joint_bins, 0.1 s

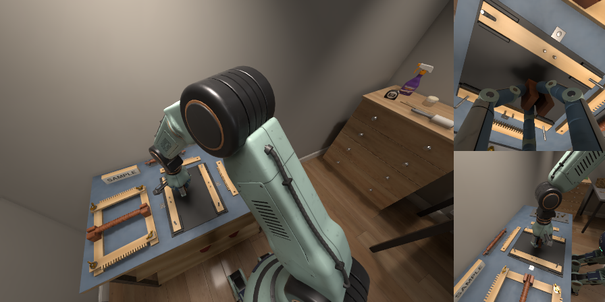R joints -25 31 104 -6 39 29, 436 208 83, 0 -1 -100, 100 0 0, 21, tips 0 -14 145, 19 10 146, -18 10 147. Torso joints 281. Base. Camera 44 177 710, 61 -28 -74, -42 -91 0

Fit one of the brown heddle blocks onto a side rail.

122 132 122 127 130 135 12 128 128 128 128 128 128 128 128 128 128 128 128 128
